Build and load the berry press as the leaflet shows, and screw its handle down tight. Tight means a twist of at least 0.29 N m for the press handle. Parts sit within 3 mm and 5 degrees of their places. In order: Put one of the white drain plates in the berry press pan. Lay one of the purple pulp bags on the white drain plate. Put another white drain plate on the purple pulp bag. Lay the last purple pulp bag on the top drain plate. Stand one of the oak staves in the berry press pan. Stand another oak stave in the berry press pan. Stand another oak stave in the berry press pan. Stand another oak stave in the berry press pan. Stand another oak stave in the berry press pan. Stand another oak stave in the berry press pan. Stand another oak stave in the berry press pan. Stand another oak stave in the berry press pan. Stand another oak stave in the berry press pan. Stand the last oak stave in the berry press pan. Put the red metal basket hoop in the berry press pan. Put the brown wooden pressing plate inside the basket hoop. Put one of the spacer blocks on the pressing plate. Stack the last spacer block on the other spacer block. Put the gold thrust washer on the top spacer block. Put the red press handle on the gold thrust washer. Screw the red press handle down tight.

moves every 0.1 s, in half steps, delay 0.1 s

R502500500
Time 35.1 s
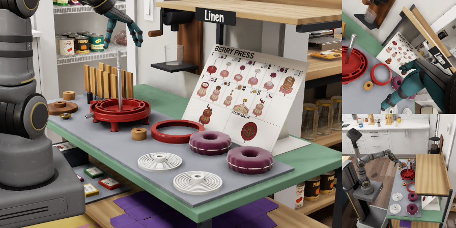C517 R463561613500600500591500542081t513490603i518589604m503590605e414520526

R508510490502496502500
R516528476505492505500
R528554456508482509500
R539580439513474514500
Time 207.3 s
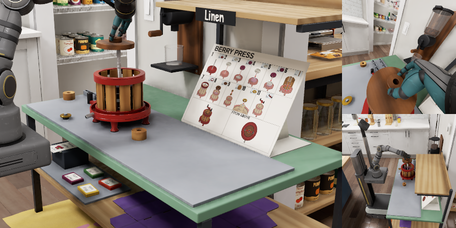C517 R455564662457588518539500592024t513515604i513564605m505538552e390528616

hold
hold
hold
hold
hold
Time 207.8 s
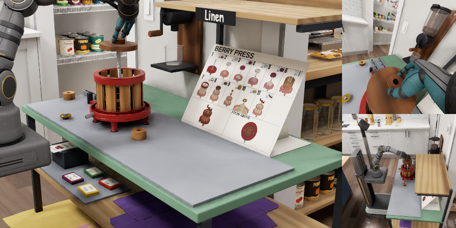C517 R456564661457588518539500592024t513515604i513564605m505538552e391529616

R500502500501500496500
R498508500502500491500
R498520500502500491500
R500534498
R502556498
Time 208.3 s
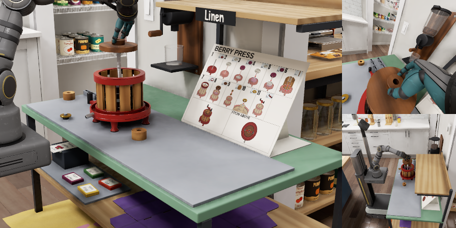C517 R455566661460590519539498592024t513515604i513564605m505538552e389528615

R502574500
R502590500
R500596500e507512523
R502592498e509514527
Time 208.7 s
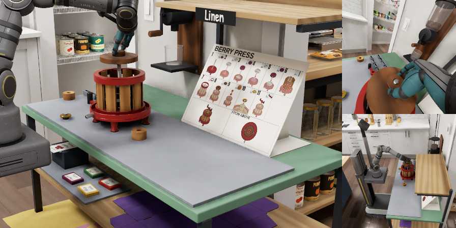C517 R456578661460590519539497592024t513515604i513564605m505538552e390529617

R500584500
R500564498
R502546498t502511498i501489498
R502524498t500504500i500496500
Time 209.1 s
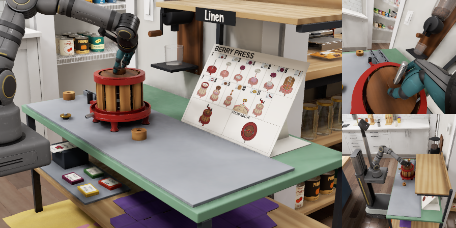C517 R456592661460590519539498592024t513515604i513564605m505538552e392531620

R502512500t500499500i500501500
Ri500501500
Rt500499500i500502500
Rt500498500i500502500
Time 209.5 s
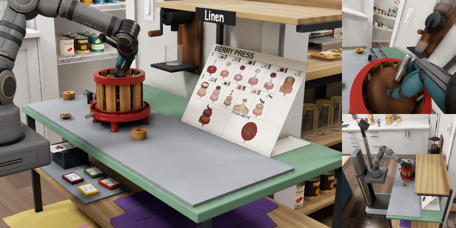C517 R456594661461590519539498592028t514512605i513566605m505538552e392531621

Rt500494500i500505500m500500502
Rt499491500i500508500m500499505
Rt499493500
Rm500500505
Rt500499500m500500505
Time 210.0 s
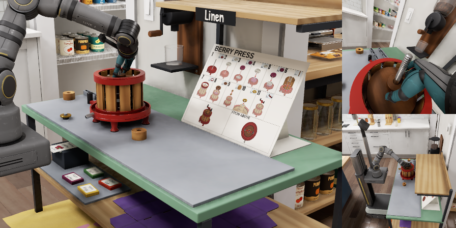C517 R456594661461590519539498592039t513504605i513574605m505537558e392531621

R505488497
R515466493m500500503
R527448482500500498500
R541442469497500496500
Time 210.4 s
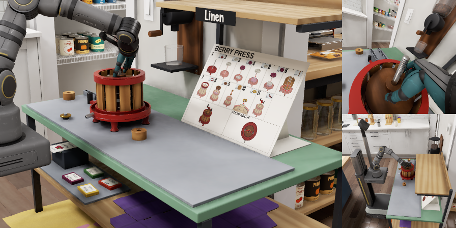C517 R457590660461590519539498592039t513504605i513574605m505537562e393531620

R555452448497500495500
R571466427494500491500e547520499
R579492407492500489500e557526499
R577522395491500487500e560530496
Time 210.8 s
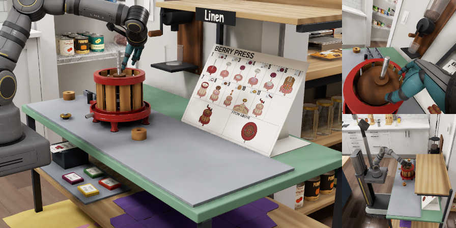C517 R468584650465592516539499592039t513504605i513574605m505537562e399533619

R559558397492500489500e554528493
R537588407494500491500e544526497
R517610421e537524501
R503624432497500496500e534526506
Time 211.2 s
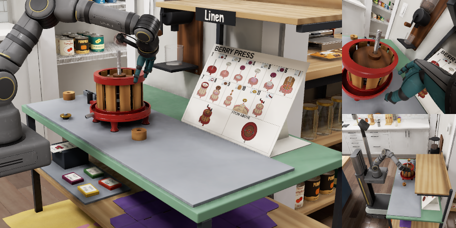C517 R476596634470594513539500592039t513504605i513574605m505537562e408538619

R494628438e536530505
R491622445e536534505
R493604454498500498500e533532504
R495580466e527526501
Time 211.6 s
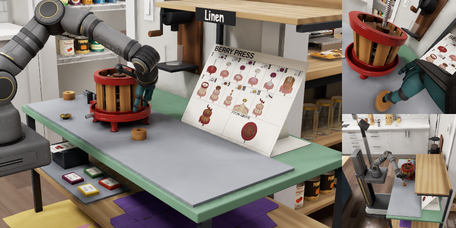C517 R475616624470595512539500592039t513504605i513574605m505537562e414543619

R498552478e516518501
R498526488e508510500
R499508496500500498500
hold
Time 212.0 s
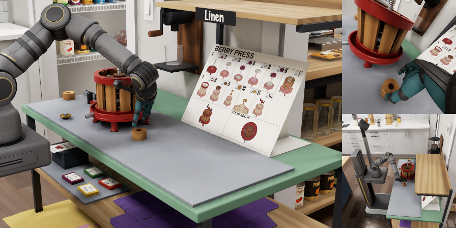C517 R474623622471595512539500592039t513504605i513574605m505537562e416546619

R500500500
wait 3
Ri500501500m500500501
Rt500497500i501505500m500500510
Rt500492500i503510500m499508527
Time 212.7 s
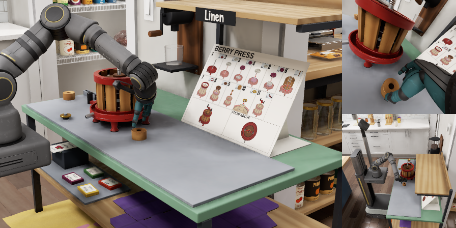C517 R474623622472595512539500592040t513504605i513575605m505537563e416545619

Rt500488499i505512499m498532539
Rt500489499i504509499m499550531
Rm500544515
Rm500522501
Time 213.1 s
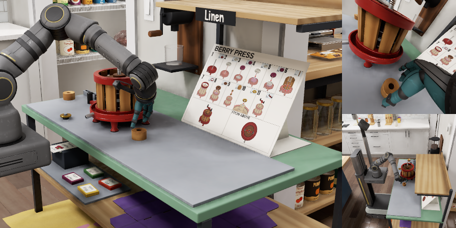C517 R474623622472595512539500592078t513491604i517588605m503574606e416545619

Rm500509499
Ri500501500
R500506500t500506501i500494501m500495500
R500518500t500509501i500489501m500488500
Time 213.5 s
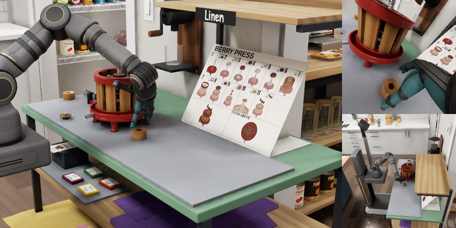C517 R474623622472595512539500592081t513490603i518588605m503589605e416545619

R500532500t500508501i500494500
R500540500t500506500i500496500m500495500
R500538500t500503500i500499500m500499500
R500534500t500507501i500495501m500498500
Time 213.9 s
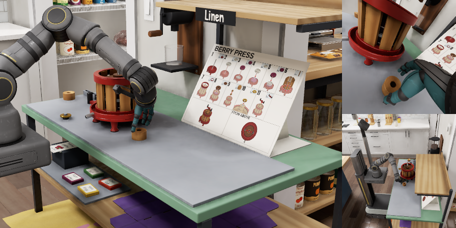C517 R474628622472595512539500592066t513500604i517579605m503578605e418548620

R500526498t500505500i500496500m500495500
R500516500t500505500
R500508500i500498500m500495500
Rt500504500i500497500m500495500
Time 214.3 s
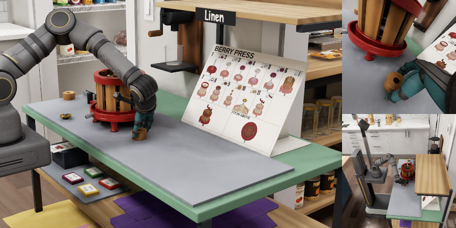C517 R474632622472595512539500592055t513506605i517575606m504573605e419549620

Rt500504500i500497500m500495500
Rt500504500i500497500m500495500
Rt500504500i500497500m500495500
Rt500504500i500496500m500495500
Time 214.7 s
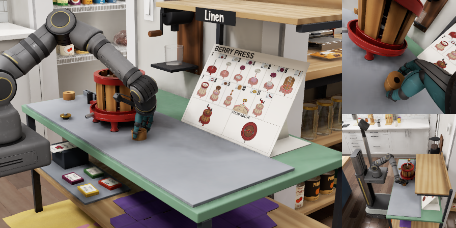C517 R474633622472595512539500592047t513510605i517571606m504567605e419549620

Rt500504500m500499500
Rt500499500i500496500
Ri500495500
Ri500495500
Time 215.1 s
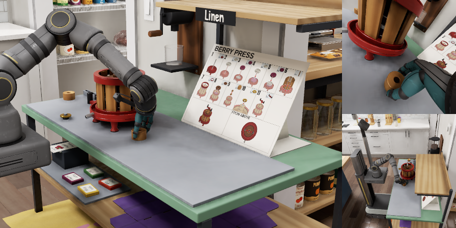C517 R474633622472595512539500592044t513510605i517566606m504566606e419549620

R500496500t500504500i500499500m500499500
R500476500t500509499i500498499m500497499
R498450502t501514498i500495499m500496499e480478502
R494416511t501512498e464462501
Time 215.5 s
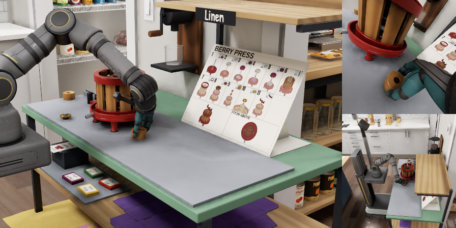C517 R474630622472595512539500592041t513512604i517566605m503565605e418548620

R490390520i500492499m500495499e451450500
R485374527e440442494
R483366530e438442488
R484364532t500511499e438448484
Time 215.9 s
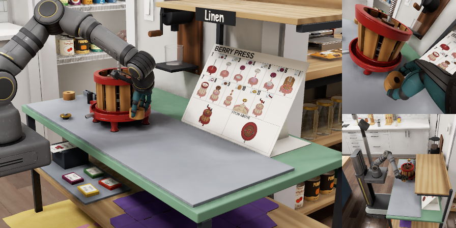C517 R472611626472595512539500592040t513512604i518566605m503565605e409539619

R484362532e441452481
R481364536e445458480
R478368545e445462480
R471378561e446468484
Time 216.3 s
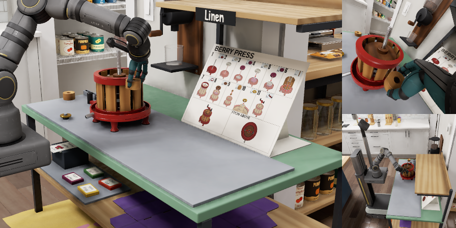C517 R469588632472595512539500592040t513512604i518566605m503565605e399532616

R466390576
R459404592
R455416601
R455434601
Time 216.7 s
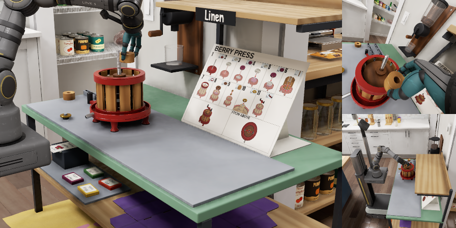C517 R463571645472595511539501592040t513512604i518566605m503565605e390527614

R459452592e466494505
R468476574e476500511
R476494556
R488504531t501510499i499494499m500496499
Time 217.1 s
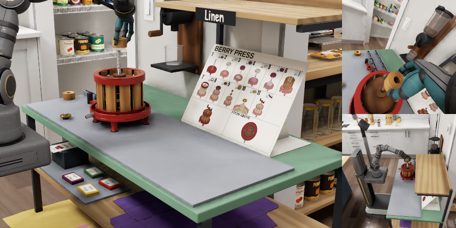C517 R457565659472595511539500592040t513512604i518566605m503565605e386527615

R494504513t501508499m500497499
Ri500495499
hold
Rt501509499m501497500
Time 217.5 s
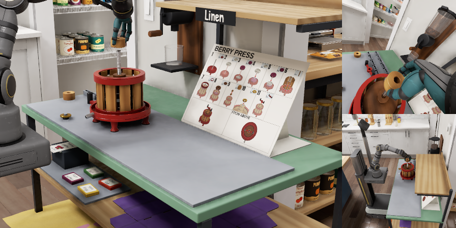C517 R456566661472595512539500592041t513512604i518566605m503565605e385527615

Rt501510499i500494500
Rt501511499i499493500
Rt500512498i499492499m500496499
Rt500508499i499494499m500497499
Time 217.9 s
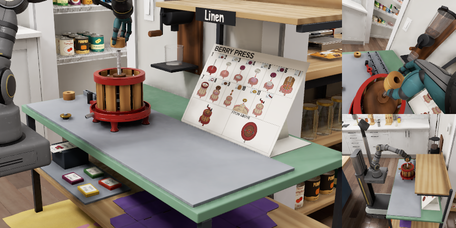C517 R456566661472595512539500592040t513512604i517566606m504565605e385527615

hold
Ri500495499
hold
R502502500500500498500
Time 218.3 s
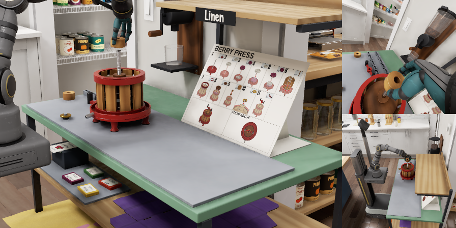C517 R456566661472595512539500592041t513512604i517566605m503565605e385527615

R502508502496500493500t500510499i500494500
R502518502496500491500t500511499i500493500m500496500
R500528502t501512498i500492499m500496499
R500546500499500496500t501510499i499493499
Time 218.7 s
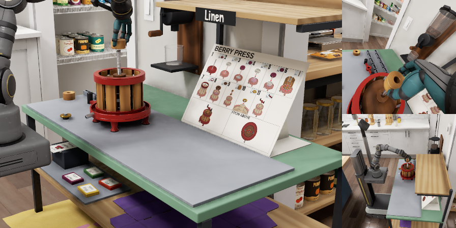C517 R456568661476596510539500592040t513512604i518566606m503565605e384526615

R502564500t501508499i499495499m500497499
R502582500
R502590500e502508518
R502582498e502510520
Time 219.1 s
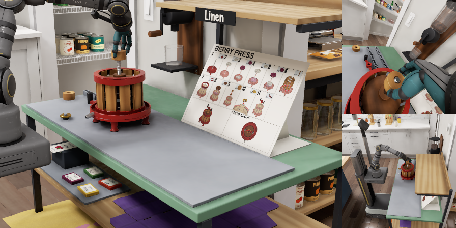C517 R456580661476597510539500592041t513512604i517566605m503565605e384527616

R500562498t500510499i500494499
R500540500t500505500i500497500m500499500
R502520500t500499500i500500501m500499500
R502510500i500501500m500501500
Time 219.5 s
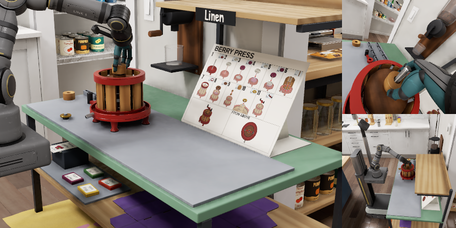C517 R456589661476597510539500592042t513511605i517566606m503565605e384528618

Rt500499500i500502500m500502500
Rt500498500m500503500
Rt500497500i500503500m500503500
Rt500492500i500508500m500509500
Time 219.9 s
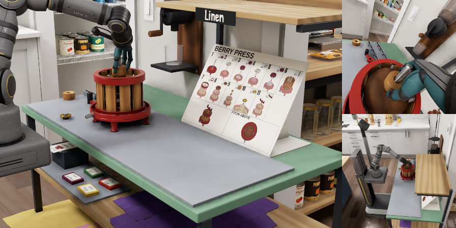C517 R456590661476597510539500592047t513509605i517568606m503568605e385528618

Ri500508500m500509500
hold
hold
R505476497t499499500
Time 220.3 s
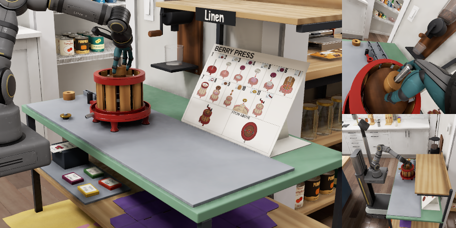C517 R456589661476597510539500592061t513502605i517576606m503576605e385528618

R511454496
R508444498
R497454507500498500500
R467478529500494502500
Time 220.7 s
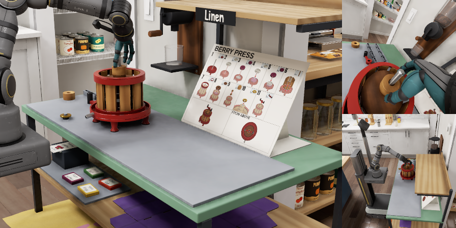C517 R457582661476597510539500592062t512501605i517576606m503576605e384527617

R440498549500490502500e467490490
R414516570500488502500e457490490
R402526583500486502500
R402536591501486504500
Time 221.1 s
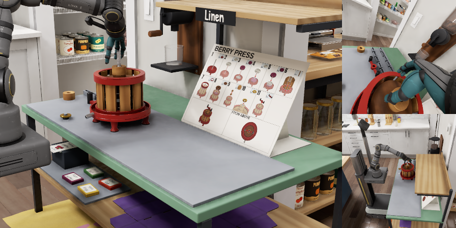C517 R445583671475596509533500594062t512501605i517576606m503576605e378526615

R407546596501486504500
R414556601501488504500e474516534
R421562603500490502500e474524546
R425564603500492502500e474530554
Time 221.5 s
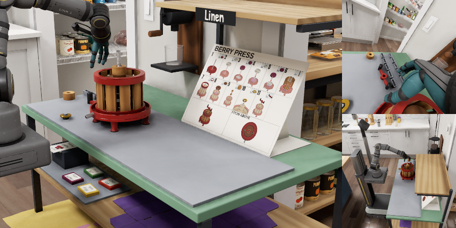C517 R430592687473596507526501597062t512501605i517576606m503576605e374528619

R427564602502494502500e476534556
R427564604502494502500e479538559
R427566604502492502500e481544559
R429566606502492502500e483550560
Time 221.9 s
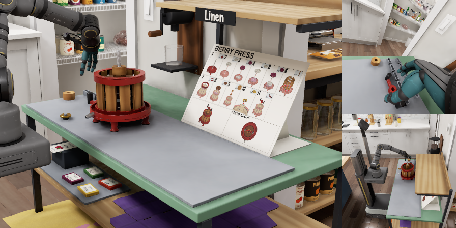C517 R418602704472596506522501598062t512501605i517576606m503576605e370534629

R429566606502492502500e485556560
R431566605502494502500e487562560
R431564605502492502500e491566559
R436562600502494502500e494568554
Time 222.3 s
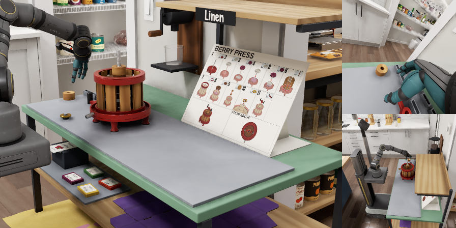C517 R406614722471595504518501598062t512501605i517576606m503576605e368544639

R441556591502494502500e498568549
R453546573502496502500
R467532551
R483518530
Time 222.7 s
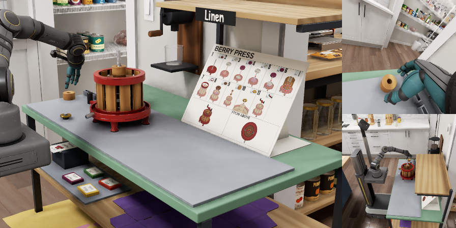C517 R397622735469595504514501599062t512501605i517576606m503576605e368554646

hold
hold
R502500500500498500500
hold
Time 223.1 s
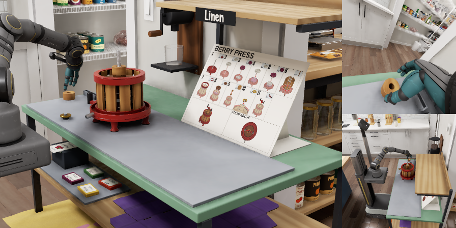C517 R396623737469595504514500599062t512501605i517576606m503576605e368555647

hold
R502498498
hold
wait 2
R502520500
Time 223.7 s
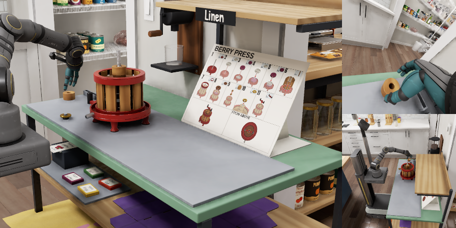C517 R396623737469595504514500599062t512501605i517576606m503576605e368555647

R502542500
R502554500
R500546500t500502500i500499500m501497500
R500530498t500504500i500497500m501495500
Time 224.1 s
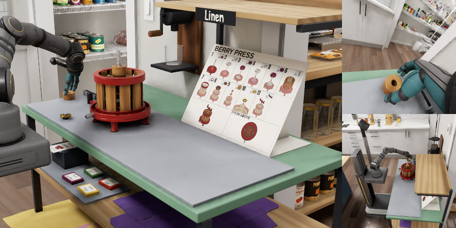C517 R396630737469595504513501599062t512502605i517576606m503576605e369558648

R500516498t500505500m500495500
R502506498t500504500i500497500m500495500
Rt500504500i500496500m500495500
Rt500504500m500495500
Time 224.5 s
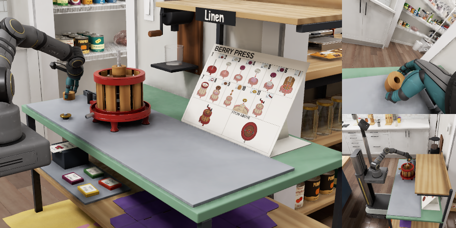C517 R396633737469595504514500599051t513507605i517572606m504569605e369559649

Rt500504500i500496500m500495500
Rt500504500i500496500m500495500
Rt500504500i500496500m500495500
Rt500499500i500495500m500501500
Ri500495500m500501500
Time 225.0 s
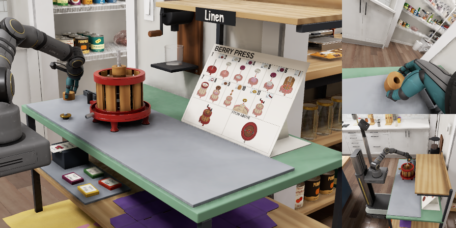C517 R396632737469595504514500599044t513509605i517567606m503565606e369559649

Rt500502500i500499500m500498500
Rt500508499i500498499m500496499
R502492498t501513499i500496499m500495499
R504478497t501513499i500494499
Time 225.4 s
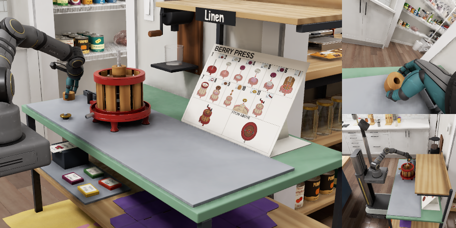C517 R396632737469595504514500599042t513510604i517566605m503564605e369559649

R512458487i500493499m500495499
R525442471m500494499e494464481
R539426449
R552412433
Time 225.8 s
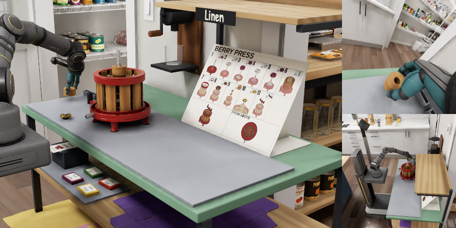C517 R399625733470595504514500599041t513511605i518565605m503564606e369554646

R560402423
R565396418
R567396417e513440451
R567398415e515446450
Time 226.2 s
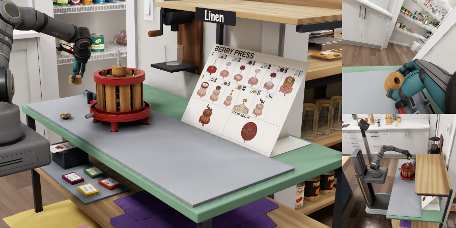C517 R408608721470595505514500599041t513511605i518565605m503564606e371542638

R569400415e515452452
R570402411e521456451
R572404410e523460453
R575408406e526466454
